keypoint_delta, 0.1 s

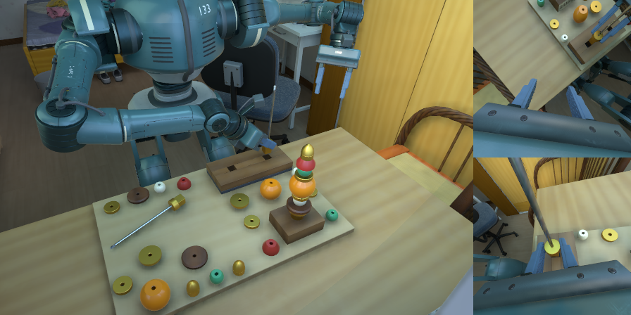R 81 519 730, 64 64 42, 55 0 -84, 29. L 265 434 854, -17 91 -39, -91 0 40, 60. Base. Camera 1404, 0 62 79, 100 0 0

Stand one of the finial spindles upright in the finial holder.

R500512499510492496500492514 L500500500
